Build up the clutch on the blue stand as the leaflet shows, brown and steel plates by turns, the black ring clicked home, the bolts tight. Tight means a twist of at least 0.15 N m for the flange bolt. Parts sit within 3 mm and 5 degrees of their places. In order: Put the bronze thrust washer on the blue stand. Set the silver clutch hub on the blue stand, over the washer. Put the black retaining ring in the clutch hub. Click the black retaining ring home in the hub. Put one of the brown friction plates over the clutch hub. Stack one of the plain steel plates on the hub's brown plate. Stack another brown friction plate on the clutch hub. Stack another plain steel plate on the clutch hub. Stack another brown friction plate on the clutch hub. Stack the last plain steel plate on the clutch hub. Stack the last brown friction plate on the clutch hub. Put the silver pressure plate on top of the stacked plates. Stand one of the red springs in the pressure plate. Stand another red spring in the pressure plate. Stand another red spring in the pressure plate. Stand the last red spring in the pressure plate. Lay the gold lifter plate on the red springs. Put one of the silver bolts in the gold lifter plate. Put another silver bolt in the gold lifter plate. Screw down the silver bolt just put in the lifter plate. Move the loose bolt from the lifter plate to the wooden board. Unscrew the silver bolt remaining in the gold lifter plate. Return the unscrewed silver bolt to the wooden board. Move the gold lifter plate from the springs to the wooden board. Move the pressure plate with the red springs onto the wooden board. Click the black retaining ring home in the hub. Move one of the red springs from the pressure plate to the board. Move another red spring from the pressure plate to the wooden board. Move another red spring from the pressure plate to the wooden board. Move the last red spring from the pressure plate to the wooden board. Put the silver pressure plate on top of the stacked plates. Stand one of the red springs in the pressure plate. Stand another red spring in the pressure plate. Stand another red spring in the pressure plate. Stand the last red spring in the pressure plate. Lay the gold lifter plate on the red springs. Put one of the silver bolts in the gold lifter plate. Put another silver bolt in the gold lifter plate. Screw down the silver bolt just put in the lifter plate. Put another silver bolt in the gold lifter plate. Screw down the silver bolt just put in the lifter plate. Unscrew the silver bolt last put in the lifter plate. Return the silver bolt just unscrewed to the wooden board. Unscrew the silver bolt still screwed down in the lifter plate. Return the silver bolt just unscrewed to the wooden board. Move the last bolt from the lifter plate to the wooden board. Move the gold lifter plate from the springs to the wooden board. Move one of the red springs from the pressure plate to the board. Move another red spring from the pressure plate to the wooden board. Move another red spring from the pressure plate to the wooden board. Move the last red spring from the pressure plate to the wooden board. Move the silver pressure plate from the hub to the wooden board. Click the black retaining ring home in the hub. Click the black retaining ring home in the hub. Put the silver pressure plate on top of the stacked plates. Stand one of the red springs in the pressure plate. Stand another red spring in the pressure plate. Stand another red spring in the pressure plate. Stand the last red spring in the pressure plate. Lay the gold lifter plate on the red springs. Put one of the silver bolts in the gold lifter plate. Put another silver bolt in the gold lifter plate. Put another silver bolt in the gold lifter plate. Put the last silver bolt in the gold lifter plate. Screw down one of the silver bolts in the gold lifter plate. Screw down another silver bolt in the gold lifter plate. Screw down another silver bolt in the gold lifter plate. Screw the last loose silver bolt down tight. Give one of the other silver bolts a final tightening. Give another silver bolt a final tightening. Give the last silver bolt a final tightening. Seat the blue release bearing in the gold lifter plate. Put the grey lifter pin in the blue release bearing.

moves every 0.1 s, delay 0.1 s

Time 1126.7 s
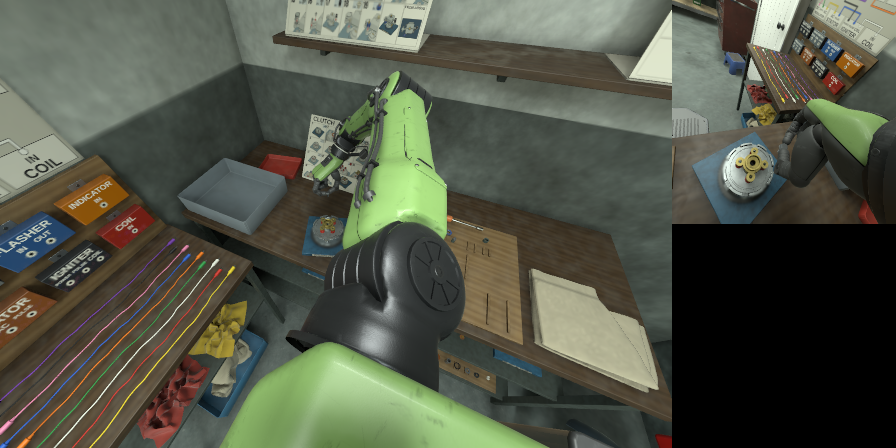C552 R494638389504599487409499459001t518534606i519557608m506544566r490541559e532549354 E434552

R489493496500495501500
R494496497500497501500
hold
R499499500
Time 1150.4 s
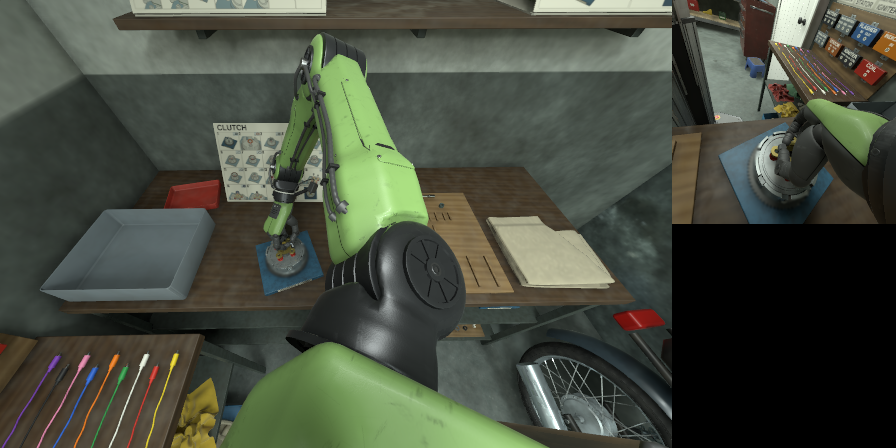C552 R469644340519597487442500418001t517534607i519556608m507544565r490542558e502535353 E434552

R501502496501494509500
R501501497501496506500
R500501498501498504500
hold
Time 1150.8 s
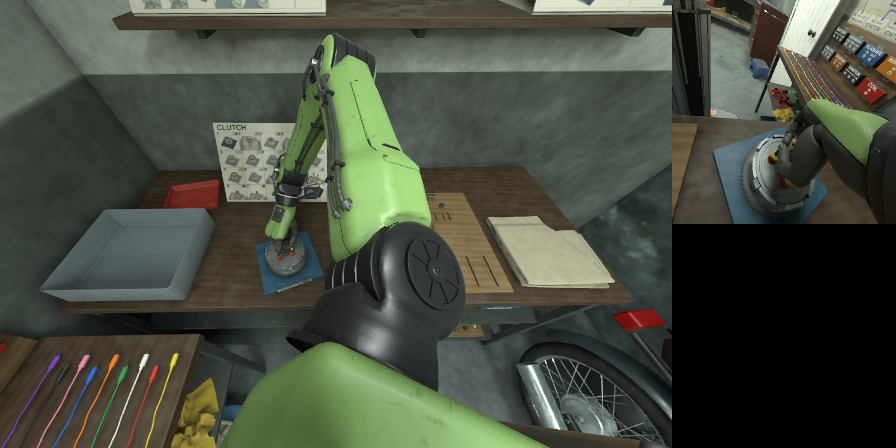C552 R468645339508599490450496414001t517534607i519556608m507544565r490542558e506536354 E434552

R500500500500499501500
hold
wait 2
Rt501504498
hold
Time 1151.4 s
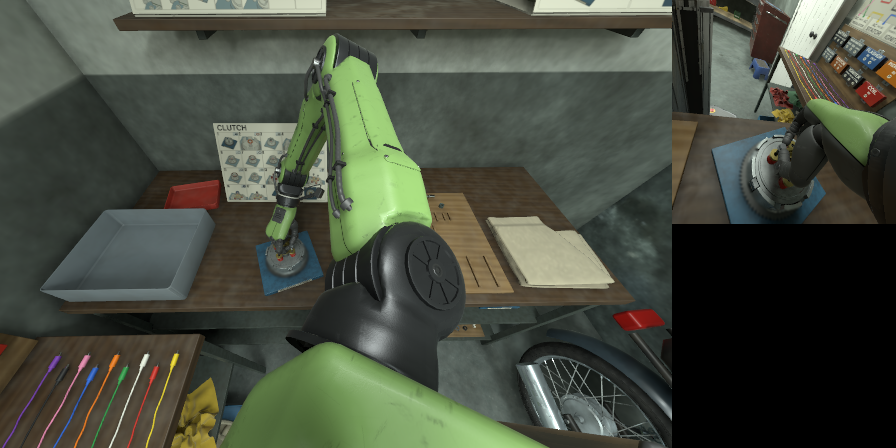C552 R468645339507599491450495413001t517534607i519556608m507544565r490542558e507536354 E434552

hold
hold
R499501499500501500500
R498501499501502500500
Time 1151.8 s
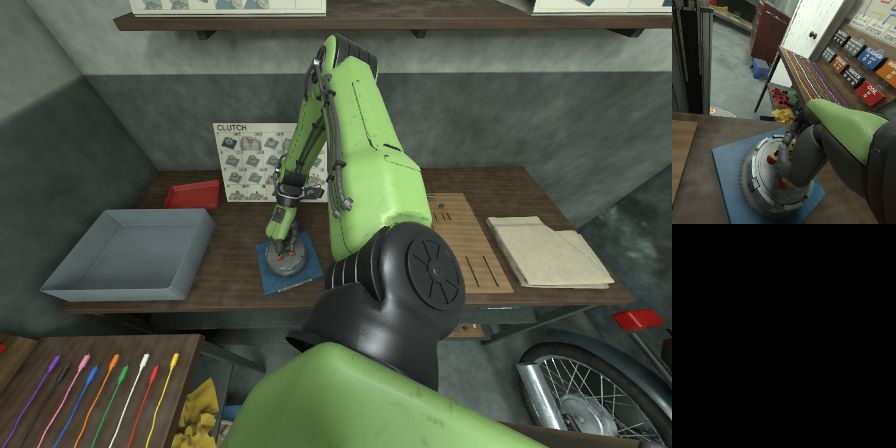C552 R468645339507599491450495413001t517534607i519556608m507544565r490542558e507536354 E434552

hold
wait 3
R500500500
R500501500
R500503500
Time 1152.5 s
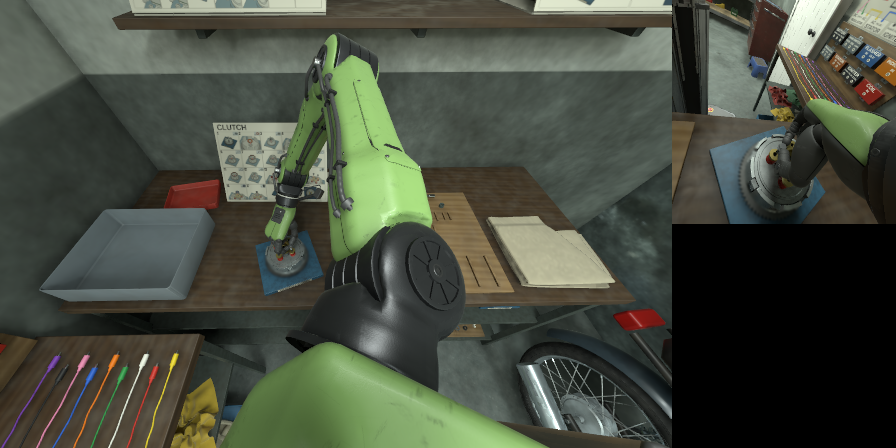C552 R468645339507599491449496414001t517534607i519556608m507544565r490542558e507536354 E434552

R500504500
R500504500
R500504500e500504500
R500504499e500505500
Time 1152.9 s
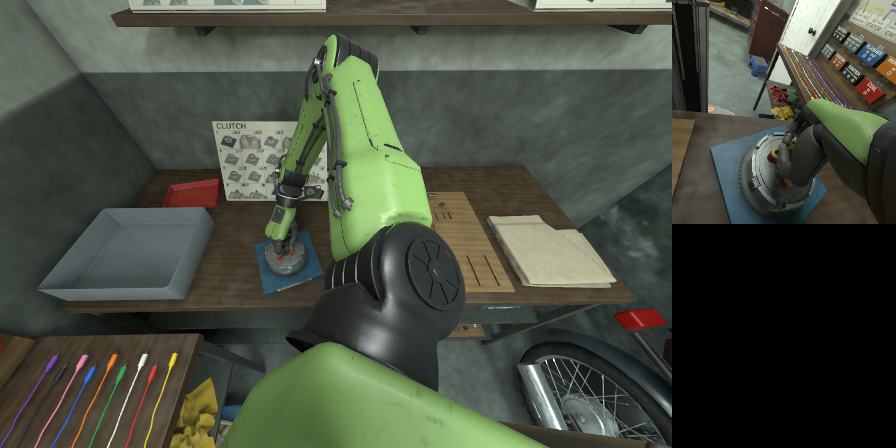C552 R468645339507599492449496414001t517534607i519556608m507544565r490542558e507536354 E434552

R500504500e500505500
R500503500e500504500
R500503500e500504500
R500502499e500503500
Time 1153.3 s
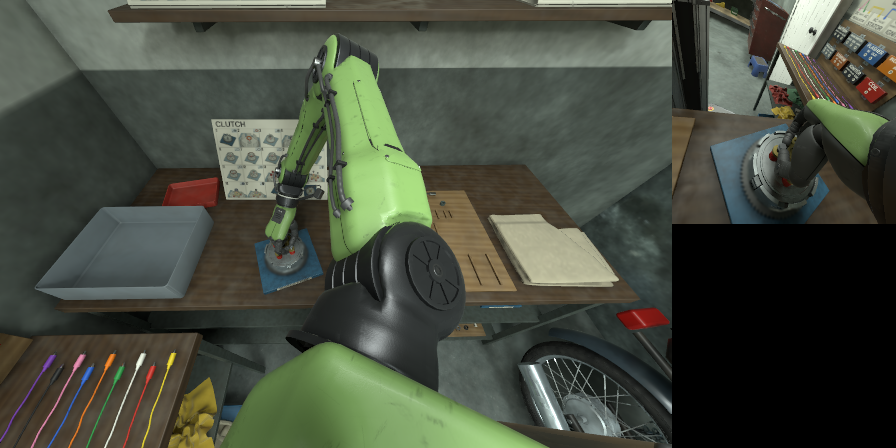C552 R468645339507599491449496414001t517534607i519556608m507544565r490542558e507536354 E434552

R500501499e500502500
Re500501500
R500500500
hold
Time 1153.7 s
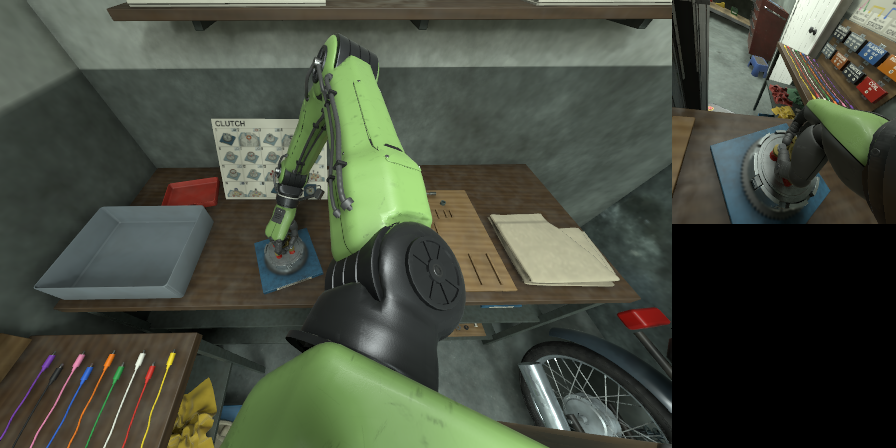C552 R468645339507599491449496414001t517534607i519556608m507544565r490542558e507536354 E434552

hold
R500501500
Rt501503498i500497498
R499501499500501500500t500501500i500499500
Rt500499500i500501500
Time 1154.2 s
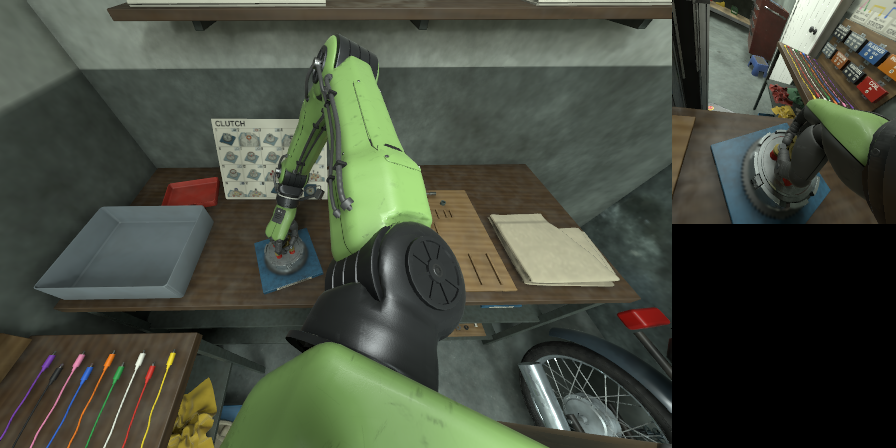C552 R468645339507599492449496414001t517534606i519556608m507544565r490542558e507536354 E434552

R500500499500500500500t500498500i500502500
Rt500496500i500504500
Rt500495500i500505500
Rt500495500i499507500m500499504r500499504
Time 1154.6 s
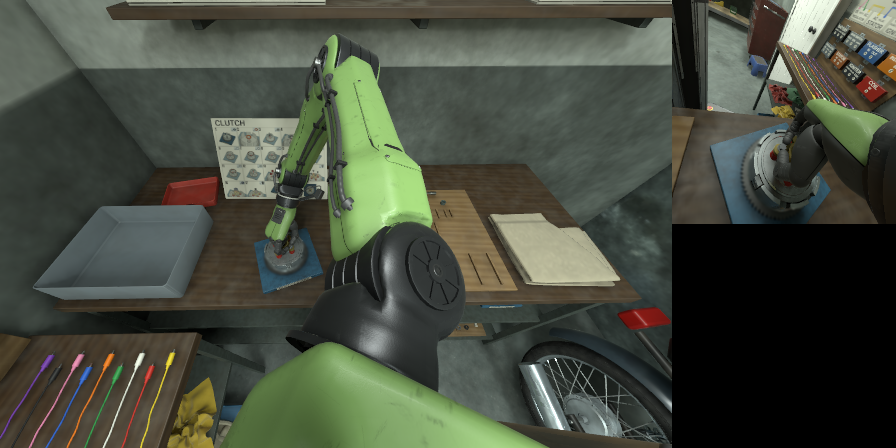C552 R468645339507599491448496414005t517531607i519559608m507544565r490542558e507536354 E434552

Rt500499500i499505500m500500506r500499505
Rt500501500m500500506r500499506
Rt500502500m500500505r500499504
Rr500499503
